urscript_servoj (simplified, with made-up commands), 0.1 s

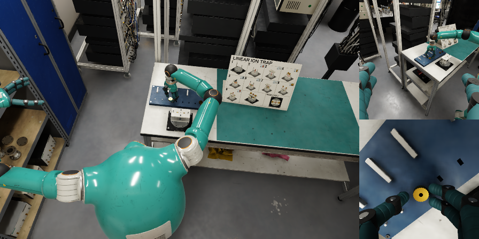R joints 78 63 -68 79 -91 84 5, 541 -323 46, 0 0 -100, -89 -45 0, 29, tips 0 -24 145, 12 22 147, -12 22 147. L joints 50 70 23 93 -57 93 -113, 418 318 451, 35 -87 -34, -92 -38 2, 126, tips 0 75 145, 12 -74 147, -12 -74 147. Torso joints 477. Base. Camera -393 -2 1272, 51 -22 -83, -32 -95 5
right: servoj([1.3634, 1.1066, -1.1853, 1.3751, -1.5887, 1.4726, 0.0881])
right: rq_move(196)
right: set_thumb([0.000, -0.024, 0.145])
right: set_index([0.012, 0.022, 0.147])
right: set_middle([-0.012, 0.022, 0.147])
left: servoj([0.8657, 1.2289, 0.4097, 1.6299, -0.9891, 1.6188, -1.9720])
left: rq_move(0)
left: set_thumb([0.000, 0.075, 0.145])
left: set_index([0.012, -0.074, 0.147])
left: set_middle([-0.012, -0.074, 0.147])
set_torso([0.477])
set_base([0.000, 0.000, 0.0000])

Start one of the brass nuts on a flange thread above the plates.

right: servoj([1.3534, 1.1025, -1.1879, 1.3714, -1.5939, 1.4631, 0.0863])
right: set_thumb([0.000, -0.024, 0.146])
right: set_index([0.012, 0.023, 0.147])
right: set_middle([-0.012, 0.023, 0.147])
left: servoj([0.8651, 1.2282, 0.4087, 1.6294, -0.9896, 1.6188, -1.9721])
